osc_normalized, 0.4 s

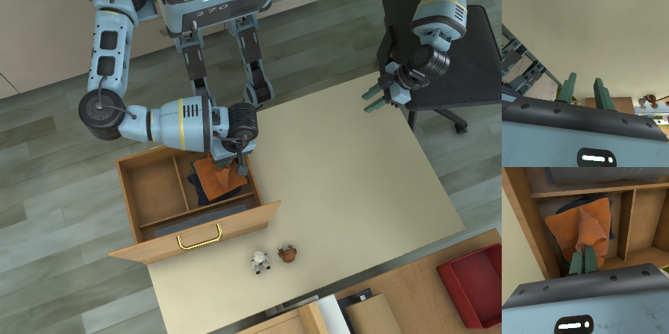R 491 -159 883, 5 -30 -95, 8 -95 30, 2. L 452 293 877, -8 -55 -83, 94 -32 12, 34. Base. Camera 902 -242 2017, -31 13 -94, 35 94 1

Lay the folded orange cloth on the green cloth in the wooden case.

[-0.001, 0.059, -0.076, -0.052, 0.001, -0.001, 1.00, 0.000, 0.000, 0.000, 0.000, 0.000, 0.000, 0.38, 0.000, 0.000, 0.000]
